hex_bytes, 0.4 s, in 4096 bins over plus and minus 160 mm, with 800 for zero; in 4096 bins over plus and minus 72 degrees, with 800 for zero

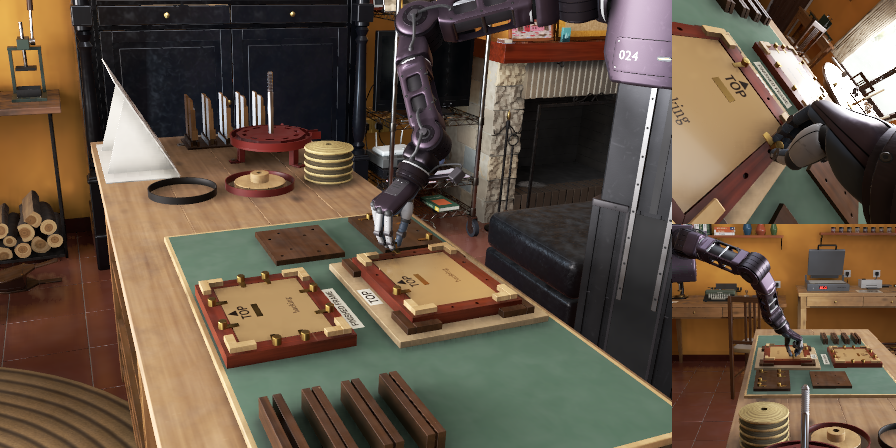R 115 497 1235, -1 100 -1, -78 -1 -63, 7, tips 13 28 104, 20 48 105, 5 47 105, -8 35 49, -18 34 44. Base. Camera 568, 1 35 94, 100 -2 0

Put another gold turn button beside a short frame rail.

8037F983A7FB7FE803FFF800800800800800800800800800800800800800800800800800800
